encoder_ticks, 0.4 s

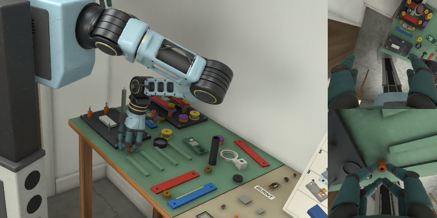R joints 45 65 -94 130 -122 66 15, 230 -183 27, -18 13 -98, -59 -81 0, 12, tips 19 -15 131, 19 14 131, -19 6 130, -19 -5 130. L joints 128 36 -97 104 -57 97 -22, 397 107 439, 0 0 -100, 0 -100 0, 112, tips 19 66 131, 19 -66 131, -19 -66 131, -19 66 131. Torso joints 756. Base. Camera -737 -825 759, 79 42 -45, 50 -86 8
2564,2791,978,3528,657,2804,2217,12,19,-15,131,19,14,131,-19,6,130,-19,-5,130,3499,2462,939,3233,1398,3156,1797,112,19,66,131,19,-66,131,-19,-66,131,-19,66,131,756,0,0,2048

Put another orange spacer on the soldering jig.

2571,2799,983,3542,665,2814,2219,0,19,3,122,19,-16,115,-19,-19,115,-19,19,115,3499,2462,939,3233,1398,3156,1797,112,19,66,131,19,-66,131,-19,-66,131,-19,66,131,756,0,0,2048
